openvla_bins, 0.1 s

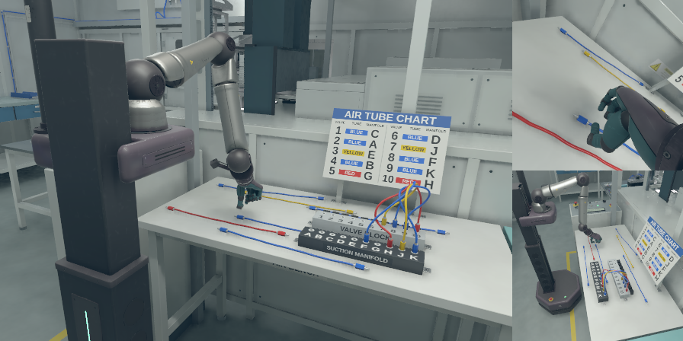R -42 132 1302, -9 94 32, 40 -26 88, 14, tips 18 26 106, 17 68 108, 7 43 74, -10 40 66, -21 39 59. Base. Camera 554, 2 -96 -29

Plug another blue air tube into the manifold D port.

126 133 130 128 130 129 37 128 128 128 128 128 128 128 128 128 128 128 128 128 128 128 128 128 128
